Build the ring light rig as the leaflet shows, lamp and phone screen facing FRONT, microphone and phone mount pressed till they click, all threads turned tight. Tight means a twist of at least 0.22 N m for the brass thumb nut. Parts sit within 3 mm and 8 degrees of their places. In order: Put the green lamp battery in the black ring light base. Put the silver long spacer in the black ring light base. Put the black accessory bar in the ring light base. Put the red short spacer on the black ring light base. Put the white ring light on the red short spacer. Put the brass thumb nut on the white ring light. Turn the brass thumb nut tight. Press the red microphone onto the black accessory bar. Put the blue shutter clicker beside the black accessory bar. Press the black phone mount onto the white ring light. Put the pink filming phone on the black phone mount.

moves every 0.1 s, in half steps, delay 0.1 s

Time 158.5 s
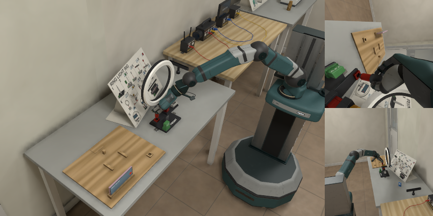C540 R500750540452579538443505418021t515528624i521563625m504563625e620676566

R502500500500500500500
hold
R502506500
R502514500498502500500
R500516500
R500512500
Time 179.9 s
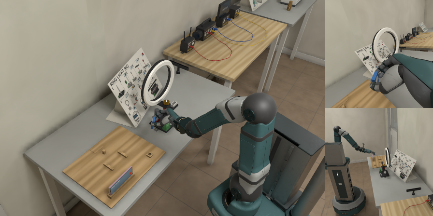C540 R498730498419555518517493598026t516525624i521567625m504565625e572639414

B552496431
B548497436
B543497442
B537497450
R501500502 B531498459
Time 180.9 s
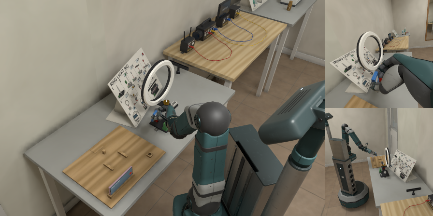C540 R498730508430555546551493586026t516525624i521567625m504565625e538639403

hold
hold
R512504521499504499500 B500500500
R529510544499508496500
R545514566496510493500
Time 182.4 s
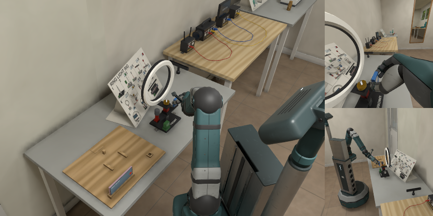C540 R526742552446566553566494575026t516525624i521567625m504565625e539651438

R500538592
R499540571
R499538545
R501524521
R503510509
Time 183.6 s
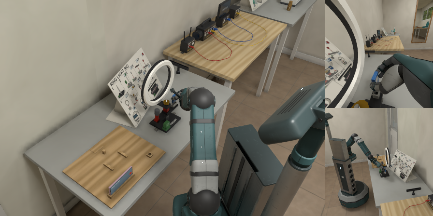C540 R526754574447566553566493575026t516525624i521567625m504565625e539667456

R500498500 B512500456
R501498499 B515499444
B517499437
R500500500 B517499437
B515499443
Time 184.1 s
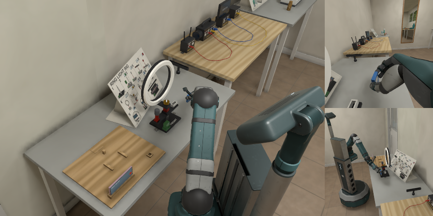C540 R549754575456566561577493563026t515525624i521567625m504565625e543667457

B512499455
B508500471
R500500500
R498500499
hold
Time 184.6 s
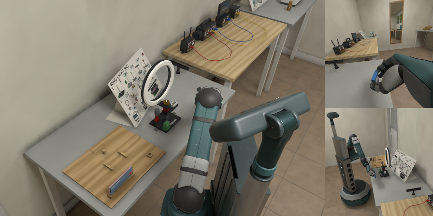C540 R568754573465566566585493552026t515525624i521567625m504565625e546667457

hold
R476498503500496500500
R449496507500492500500
R424494507499488497500
R408492507499484497500t502512497m500500501
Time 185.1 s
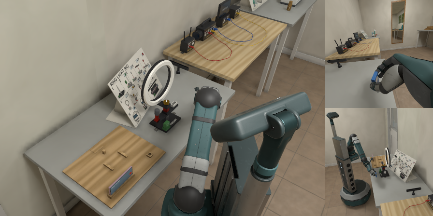C540 R563754574463566565584493555026t515525624i521567625m504565625e544666457

R400490505499482497500
R396492503498482499500
R395492501498482499500
R401494499500484500500
R420506496500486500500
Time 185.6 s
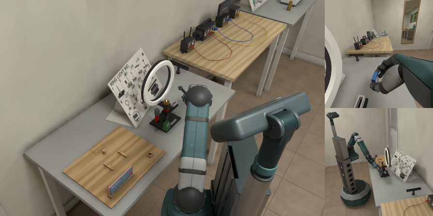C540 R538752575455568558574492567026t515525624i521567625m504565625e535664456

R447518497500490500500
R471516498
R487506500500498500500
hold
R498500499
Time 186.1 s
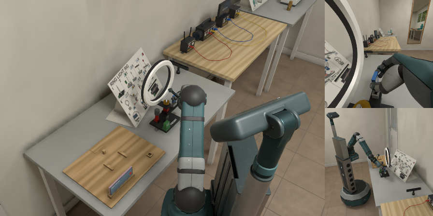C540 R525754574451568555569491572026t515525624i521567625m504565625e531665457

hold
hold
R500506500496498498500
R499512502495498497500
R499512502496498498500
R500512500
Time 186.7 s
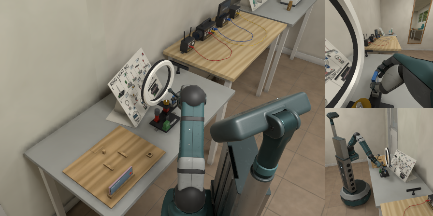C540 R525756574452570553568492573026t515525624i521567625m504565625e531665458

R501508498
R501508498498500499500t502511498m500499499
hold
hold
R500500500
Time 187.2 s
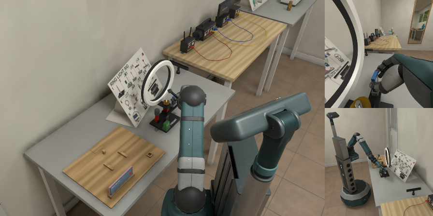C540 R525757574452570553568492573026t517526624i522568625m504565625e531666458

R500496500
hold
R503498499
R502500501
R500504500
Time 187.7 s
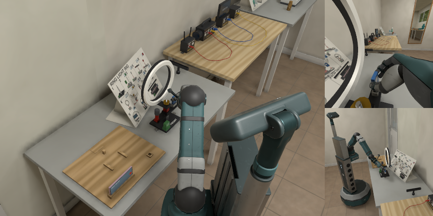C540 R525756574452570552568492573026t517525624i522567625m504565625e531665458

R500506500
R500506500
R500506500
R500506500t500511497
hold
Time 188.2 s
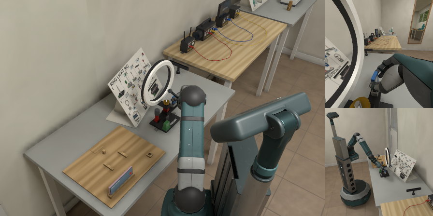C540 R525757574452570553568492573026t517525624i522567625m504565625e531666458

hold
R500500500
R501496498
R499496497
hold
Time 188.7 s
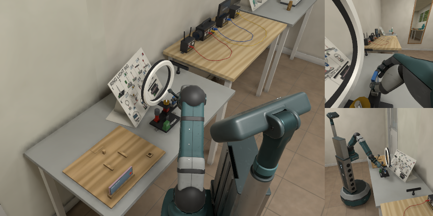C540 R525757574452570552568492573026t516525624i522567625m504565625e531665458

R498500499
R500504500
R500506500
R500506500
hold
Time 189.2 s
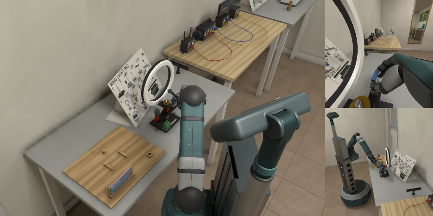C540 R525757573452570552568492573026t516525624i522567625m504565625e531666458

hold
hold
hold
hold
R500506500
R501512498
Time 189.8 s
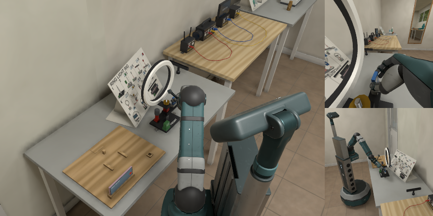C540 R525758573452570552568492573026t516525624i521567625m504565625e531666458

R502516501
R502514501
R500508500
R501504498
hold
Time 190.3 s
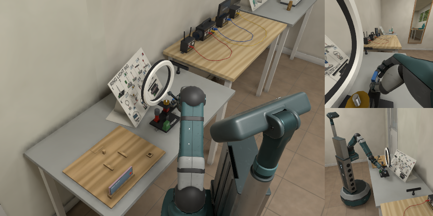C540 R525760573452570552568492573026t516525624i521567625m504564625e531667460

hold
Rt501509498i499492498
Rt500503499i500497499
Rt500499500i500501500m500501500
Rt500497500i500503500m500503500
Rt500495500i500505500m500506500
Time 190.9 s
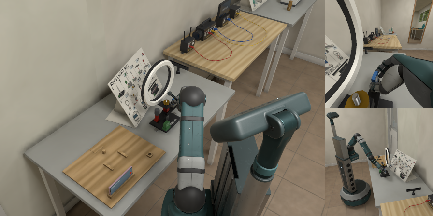C540 R525761573452570552568492573028t516524624i522569625m504565625e531667460

Rt499492500i500508500m500510500
Rt499495500i500506500
hold
R501496498
R510484490500502500500
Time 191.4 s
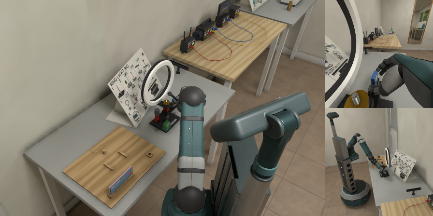C540 R525761573452570552568492573044t515517624i522576625m504575625e531667460

R521468477500504500500
R528454469500504500500
R530446466500506500500
R529430475500506500500
R528416486500504500500
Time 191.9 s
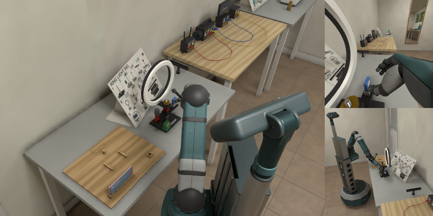C540 R532750567454570554571492570044t515517624i522577625m504576625e533660453

R525408504500504500500
R521406520502504501500
R518404530
R518402530502502501500
R519402528502502501500
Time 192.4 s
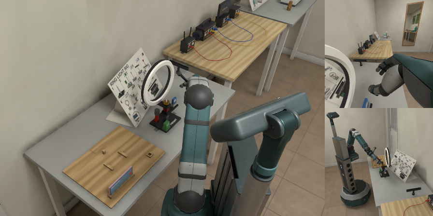C540 R538723571456569557573492567044t515517624i522577625m504576625e534652442

R519404528502504501500
R521404529
R522404527503504499500
R522406527
R518412526502504501500
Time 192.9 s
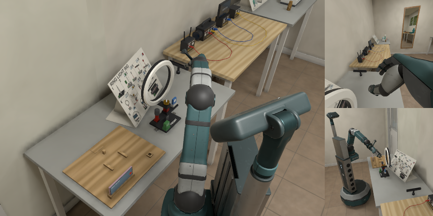C540 R543700578457568559575491565044t515517624i522577625m504576625e534651441

R516428522502502501500
R512448516502502501500
R507472508
hold
hold
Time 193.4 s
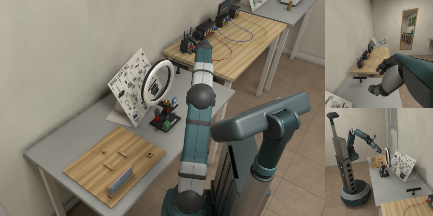C540 R546686582457568560576491564044t515517624i522577625m504576625e535653443

hold
R501500498 B500500501
B500500505
B500500512
B500500522
B500500531
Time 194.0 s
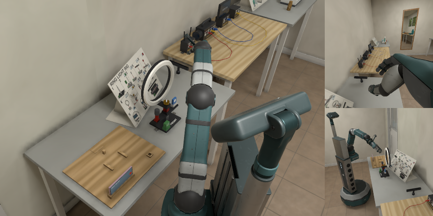C540 R543686582457568560575491565044t515517624i522577625m504576625e535653443

B500500539
R498500499 B500500546
B500500554
B500500561
B500500566
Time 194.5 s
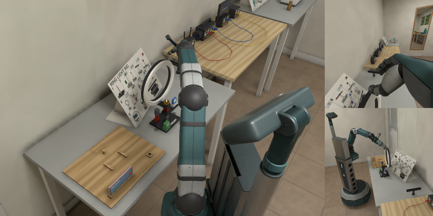C540 R510686579447568551563491577044t515517624i522577625m504576625e525653440

R497500500 B500500571
B500500576
B500500580
B500500582
B499500584
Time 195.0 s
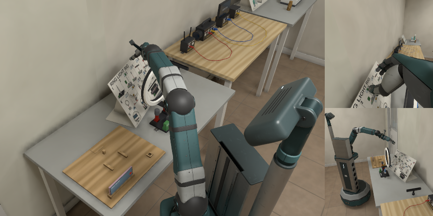C540 R466686565436568536542491590044t515517624i522577625m504576625e516653435

B499500584
B500500584
B500500583
B500500581
B500500577
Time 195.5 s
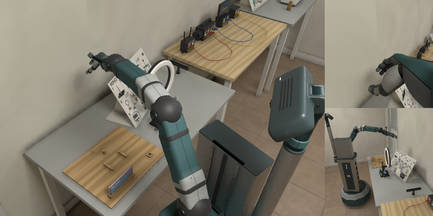C540 R414686530427568513510491599044t515517624i522577625m504576625e504653422

B500500573
B499500568
B499500562
B500500555
R500500500 B500500548
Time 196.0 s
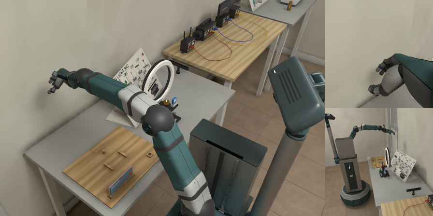C540 R386686496426568496486491599044t515517624i522577625m504576625e499653414

B500500541
R502498502 B500500533
B500500524
R500500500 B500500514
R502500502 B499500506
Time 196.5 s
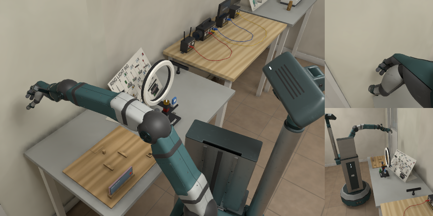C540 R374686473428568486473491596044t515517624i522577625m504576625e497653407

B495500501
B486500500
B475500500
R502500504 B465500501
B456500501
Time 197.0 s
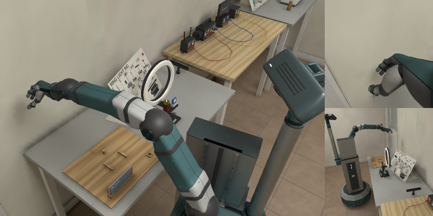C540 R376686477428568485472491596044t515517624i522577625m504576625e499653412

B448500501
B441500501
B436500501
B433500501
B431500501
